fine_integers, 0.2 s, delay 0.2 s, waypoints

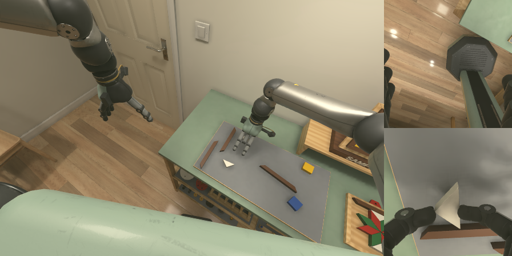R 581 -185 57, 1 0 -100, -92 40 -1, 22, tips 0 -22 129, 23 90 139, 0 18 130, -23 90 139. L 427 289 320, 0 0 -100, 0 -100 0, 126, tips 0 76 145, 23 -74 147, 0 -74 147, -23 -74 147. Base. Camera 128 14 731, 57 10 -82, 17 -98 0
58096,-18474,5667,-17199,26170,-19,2245,0,-2226,12872,2303,8974,13937,0,1790,13045,-2303,8956,13943,42688,28895,32043,31399,6,-42,12610,0,7572,14487,2303,-7406,14655,0,-7406,14655,-2303,-7406,14655,0,0,0

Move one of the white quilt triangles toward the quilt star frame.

55949,-22625,5893,-15251,27360,-23,757,0,-1850,12697,2303,8837,13993,0,1307,12825,-2303,8806,13975,42674,28759,32104,31413,4,-23,12610,0,7572,14487,2303,-7406,14655,0,-7406,14655,-2303,-7406,14655,-27,-33,0
